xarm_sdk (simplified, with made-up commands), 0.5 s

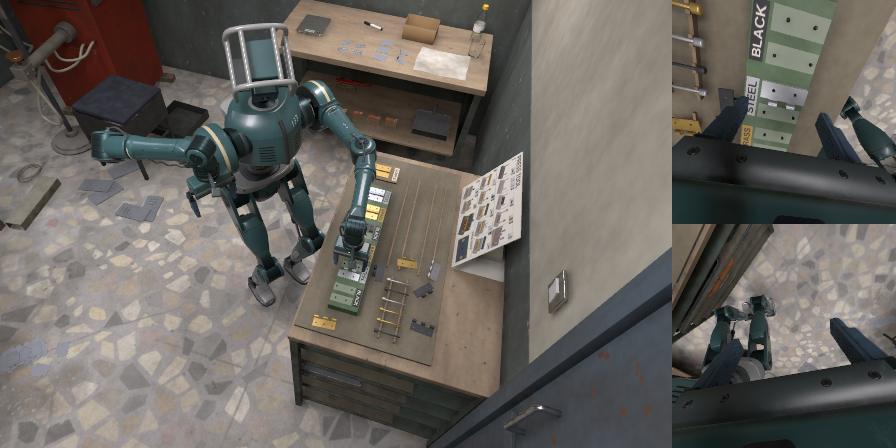R 257 -328 350, 0 0 -100, 0 -100 0, 110. L 563 -41 115, 0 1 -100, -83 -56 0, 85. Base. Camera 1074 -604 1317, -44 42 -79, 64 77 5
right.set_servo_cartesian([256.8, -327.7, 350.0, -180.0, 0.0, 0.0])
right.set_gripper_position(850)
left.set_servo_cartesian([563.3, -40.6, 115.3, -179.8, 0.3, -55.7])
left.set_gripper_position(660)
base.move(0.0, 0.0, 0.0)

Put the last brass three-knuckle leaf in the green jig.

right.set_servo_cartesian([257.0, -327.7, 350.1, -180.0, 0.0, 0.0])
left.set_servo_cartesian([563.5, -40.3, 118.2, -179.8, 0.3, -55.7])
base.move(2.2, -3.3, 0.0)
